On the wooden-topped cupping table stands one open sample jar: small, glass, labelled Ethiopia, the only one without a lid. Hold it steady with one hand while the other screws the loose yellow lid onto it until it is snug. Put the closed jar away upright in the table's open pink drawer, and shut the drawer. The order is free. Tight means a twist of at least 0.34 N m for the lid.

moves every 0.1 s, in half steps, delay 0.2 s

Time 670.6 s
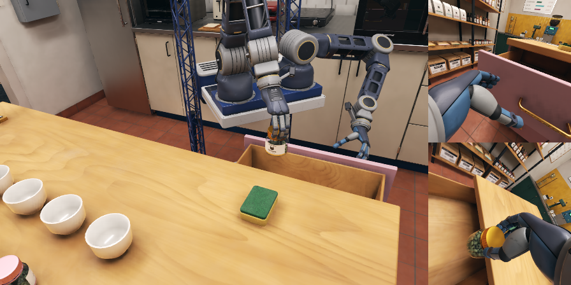C533 R536613432499600500525500403046t513510604i517568605m503569606r489563602e513505508 L601661463421550464459501591081t513510603i518411604m504410605r490410602e661608570

R528556517503466499500
R519570512503462499500
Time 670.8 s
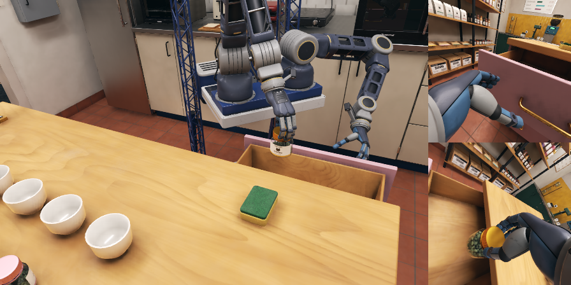C533 R540616435499600500534500406046t513510604i517568605m503569606r489562602e511506504 L601661463421550464459501591081t513510603i518411604m504410605r490410602e661608570

R508574507501462498500
R503576503499462497500
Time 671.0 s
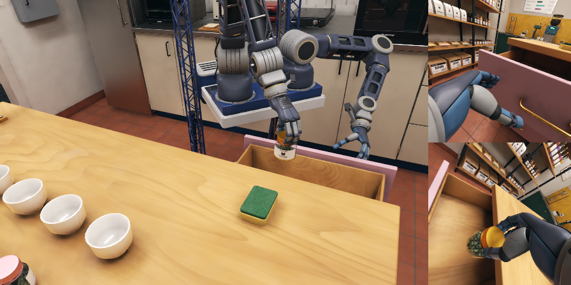C533 R543623436499600501546501411046t513510604i517568605m503569606r489562602e506510494 L601661463421550464459501591081t513510603i518411604m504410605r490410602e661608570

R499576502500462500500
R499576502500462500500
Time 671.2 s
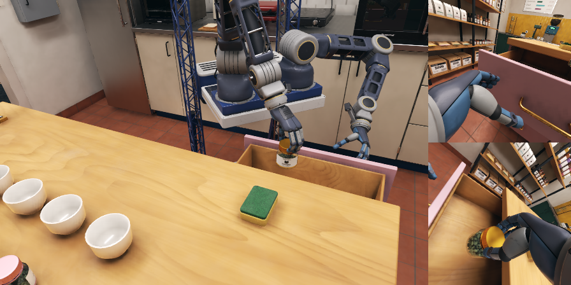C533 R544632436499600501558501419046t513510604i517568605m503569606r489562602e501515484 L601661463421550464459501591081t513510603i518411604m504410605r490410602e661608570

R497576501500462500500
R499578504500462500500
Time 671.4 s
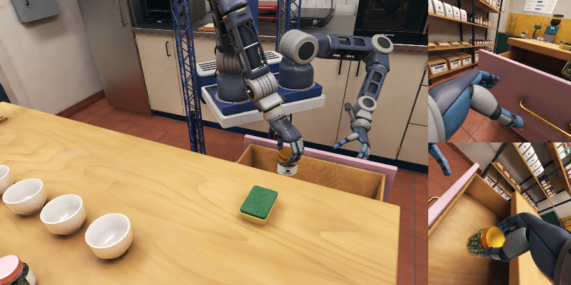C533 R544640436499600501569501428046t513510604i517568605m503569606r489562602e496522475 L601661463421550464459501591081t513510603i518411604m504410605r490410602e661608570

R499578502500462500500
R499576502500466500500
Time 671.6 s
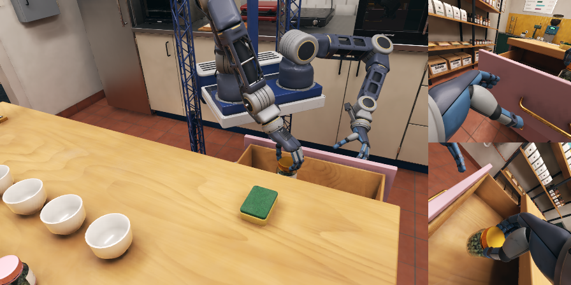C533 R544649436499600500579501438046t513510604i517568605m503569606r489562602e491531468 L601661463421550464459501591081t513510603i518411604m504410605r490410602e661608570

R497572501500474500500
R499560502500484500500
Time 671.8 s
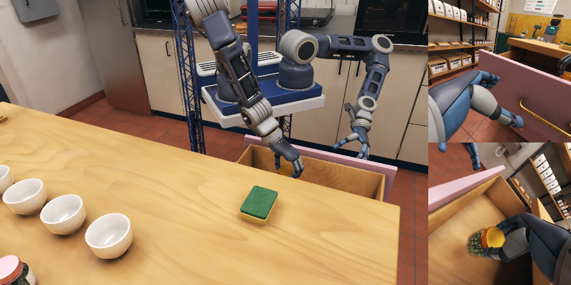C533 R544657436499600500587501450046t513510604i517568605m503569606r489562602e487540461 L601661463421550464459501591081t513510603i518411604m504410605r490410602e661608570

R499540502
R499524502
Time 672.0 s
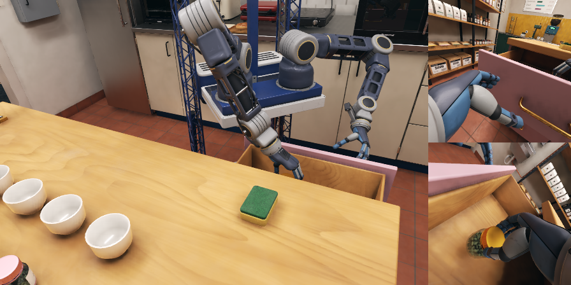C533 R544665436499600500591501458046t513510604i517568605m503569606r489562602e486547457 L601661463421550464459501591081t513510603i518411604m504410605r490410602e661608570

R497516501
R499514502
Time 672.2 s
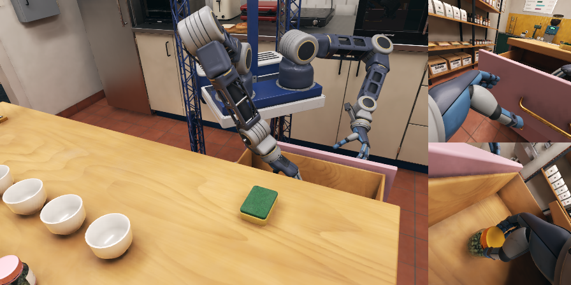C533 R544669437499600501591501459046t513510604i517568605m503569606r489562602e486549455 L601661463421550464459501591081t513510603i518411604m504410605r490410602e661608570

R500510500
R500506500
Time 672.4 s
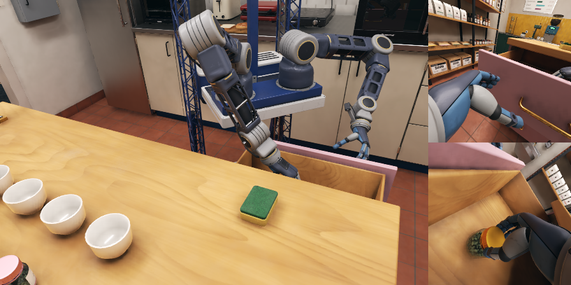C533 R544671437499600500591501459046t513510604i517568605m503569606r489562602e487551454 L601661463421550464459501591081t513510603i518411604m504410605r490410602e661608570

R499504502
hold
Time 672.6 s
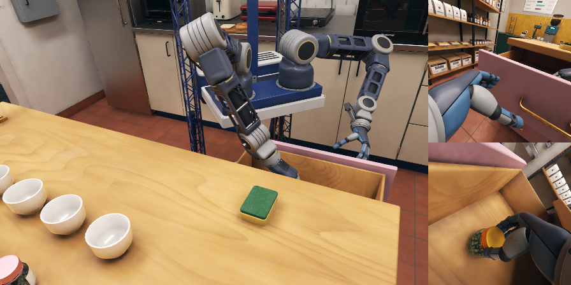C533 R544672436499600500591501459046t513510604i517568605m503569606r489562602e487552454 L601661463421550464459501591081t513510603i518411604m504410605r490410602e661608570

hold
R497504501
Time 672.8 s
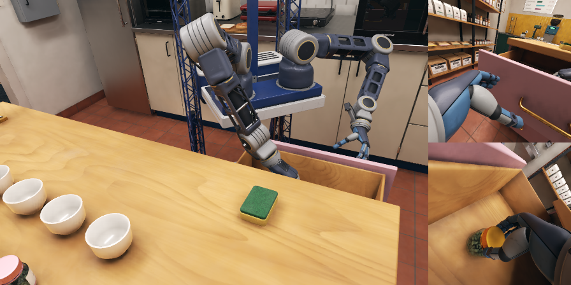C533 R544672436499600500591501459046t513510604i517568605m503569606r489562601e487552454 L601661463421550464459501591081t513510603i518411604m504410605r490410602e661608570

Ri500478496m501487497r500495499
hold
R499504502
hold
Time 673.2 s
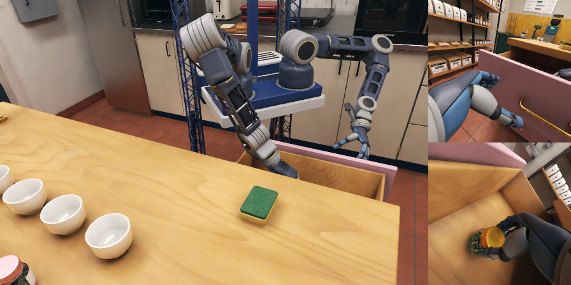C533 R544672436499600500591501459046t513510604i518568605m504569606r489562601e487552454 L601661463421550464459501591081t513510603i518411604m504410605r490410602e661608570

L497498501
hold
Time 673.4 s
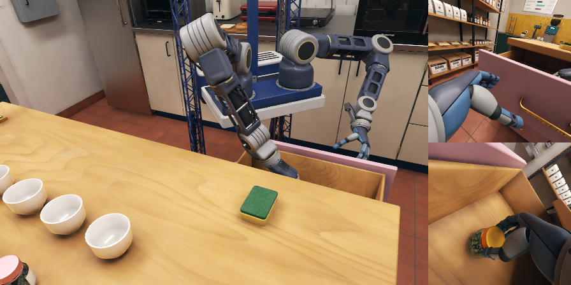C533 R544672436499600500591501459046t513510604i518568605m504569606r489561601e487552454 L601661462421550464459501591081t513510603i518411604m504410605r490410602e661608570

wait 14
Rt501539488r501496500
hold
hold
hold
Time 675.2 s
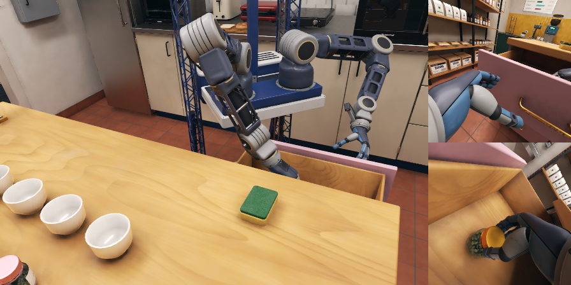C533 R544672436499600500591501459046t513510604i518568605m504569606r489562602e487552454 L600661462421550464459501591081t513510603i518411604m504410605r490410602e661608570

Rr500497499
hold
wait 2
